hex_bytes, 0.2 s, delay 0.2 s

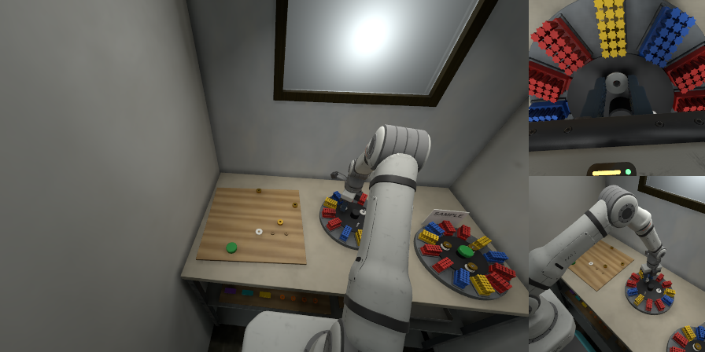R 368 742 605, 0 100 0, 58 0 81, 27. Base. Camera 807, 0 67 74, 100 0 0

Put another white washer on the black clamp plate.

7FD7FE839800800800CE9800800800
